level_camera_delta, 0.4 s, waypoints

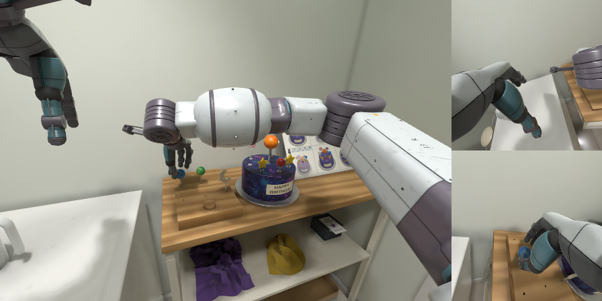R -168 284 572, -9 98 16, 20 -14 97, 47, tips 22 26 153, 30 92 154, 6 94 154. L -306 74 326, 0 100 0, 57 0 -82, 119, tips 21 14 152, 30 -130 154, 6 -130 154. Camera 397, 0 35 94, 100 0 0

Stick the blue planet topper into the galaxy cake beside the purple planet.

R498518503500500500499t500499500i501500501m500498501 L500500500
